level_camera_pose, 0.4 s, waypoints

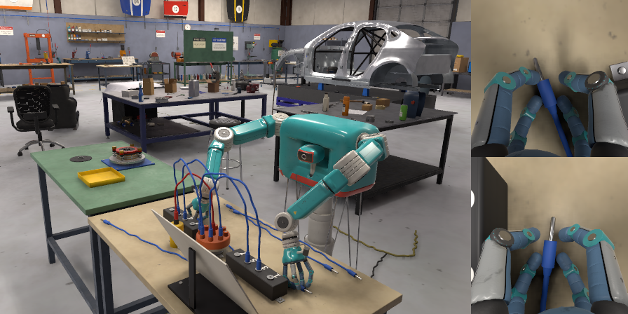R -169 784 1722, -32 85 41, 92 38 -6, 32, tips 0 -24 123, 23 0 123, 0 21 122, -22 0 122. L 234 784 1186, 21 85 -48, -40 -38 -84, 32, tips 0 24 123, 24 0 123, 0 -22 122, -22 0 122. Base. Camera 803, 1 28 96, 100 -2 0
R458696680468585541592538494032t500500500i500500500m500500500r500500500 L558696546521585452460462416032t500500500i500500500m500500500r500500500 B500500500

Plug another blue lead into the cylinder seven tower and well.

R458696680468585541593537494040m500507503r493500503 L558697547521585452460463416039m500493502r493500502
